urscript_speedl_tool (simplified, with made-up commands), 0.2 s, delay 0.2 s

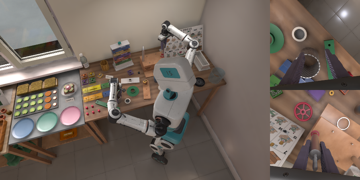R 226 1155 1256, 0 100 0, -77 0 -63, 26. L -218 1263 730, 0 100 0, -37 0 -93, 57. Base. Camera 1391, -5 84 54, 100 5 0

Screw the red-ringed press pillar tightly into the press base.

right: speedl(in_tool([0.000, 0.000, 0.006, 0.00, 0.00, 0.00]), a=5)
right: rq_move(218)
left: speedl(in_tool([0.000, 0.000, 0.000, 0.00, 0.00, 0.00]), a=5)
left: rq_move(142)
set_base([0.000, 0.000, 0.00])
